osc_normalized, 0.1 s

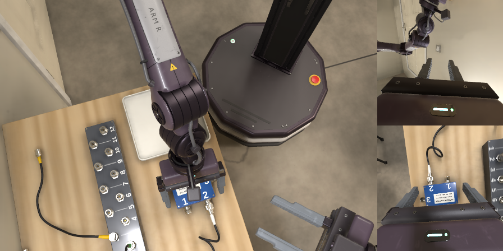R 631 -3 53, 30 29 -91, 69 -73 0, 108. L 640 122 341, 0 -100 -8, 100 0 0, 40. Camera 725 31 895, -26 -14 -96, -48 88 0

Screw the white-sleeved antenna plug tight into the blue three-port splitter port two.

[0.001, -0.002, 0.126, 0.000, 0.000, 0.000, -0.97, 0.000, 0.000, 0.000, 0.000, 0.000, 0.000, 0.28]
